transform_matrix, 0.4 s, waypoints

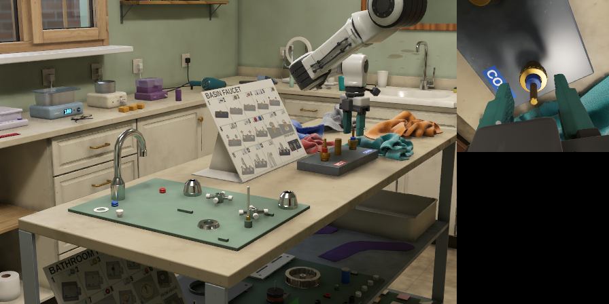R 470 -517 98, 0 0 -100, 80 -60 0, 46. Base. Camera 272 1689 529, 27 -94 -23, -96 -28 0
matrix: 0.602 0.799 -0.001 0.470 0.799 -0.602 -0.001 -0.517 -0.002 0.000 -1.000 0.098; gripper: 0.046
base: 0.000 0.000 0.000

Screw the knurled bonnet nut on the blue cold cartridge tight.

matrix: 0.602 0.799 -0.001 0.471 0.799 -0.602 -0.002 -0.518 -0.002 0.001 -1.000 0.068
